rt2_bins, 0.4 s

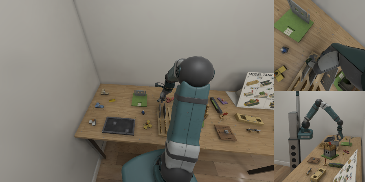R 465 -157 903, -53 28 -80, 71 -37 -60, 0, tips 49 36 102, 20 35 106, 6 43 74. Base. Camera 19 154 1552, 68 -17 -71, -24 -97 0

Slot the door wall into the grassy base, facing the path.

0 128 128 100 128 128 125 255 128 128 128 128 128 128 128 128 128 128 128 128
